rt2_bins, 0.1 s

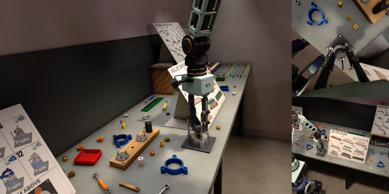R 361 -146 81, 0 0 -100, 86 -51 0, 44. Base. Camera 181 474 411, 50 -80 -31, -86 -49 -12

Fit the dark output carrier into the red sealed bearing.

0 128 128 126 128 126 128 192 128 128 128
